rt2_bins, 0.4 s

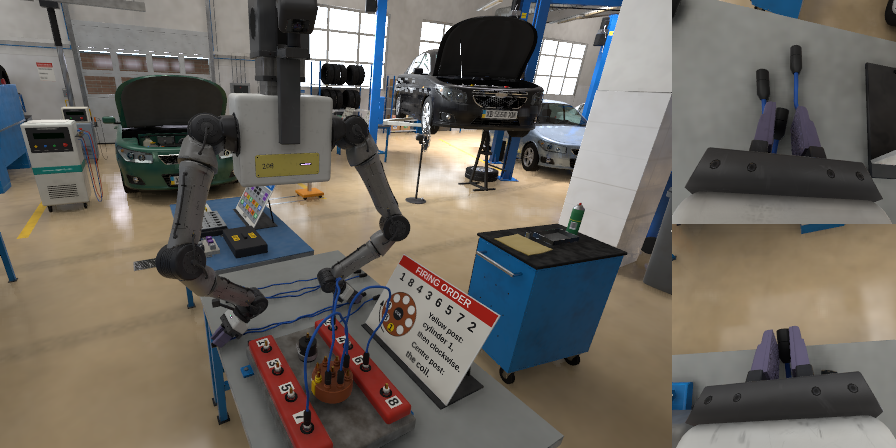R 143 -266 29, 13 -76 -64, -99 -17 0, 16. L 69 283 34, -7 76 -64, 100 9 0, 22. Base. Camera 1182 -300 849, -85 37 -37, 38 92 4

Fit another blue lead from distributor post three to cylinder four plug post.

0 128 128 128 128 128 128 255 133 129 128 128 128 130 195 128 128 128
